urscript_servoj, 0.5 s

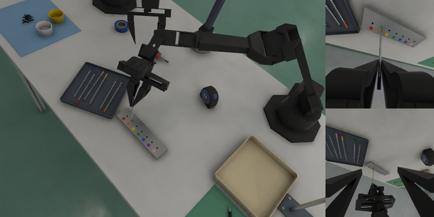R joints 63 2 106 -17 40 28, 307 -72 169, 41 40 -82, -70 71 -1, 66. L joints 56 43 52 -39 73 76, 495 47 127, 63 14 -77, -22 97 0, 4. Camera 785 295 713, -48 -25 -84, -63 77 14
servoj([1.0970, 0.0323, 1.8435, -0.2920, 0.6974, 0.4817]) # right
rq_move(0) # right
servoj([0.9740, 0.7466, 0.9067, -0.6772, 1.2693, 1.3348]) # left
rq_move(241) # left

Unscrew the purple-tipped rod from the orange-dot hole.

servoj([0.9753, 0.7207, 0.9596, -0.6734, 1.2224, 1.2913]) # left
rq_move(183) # left
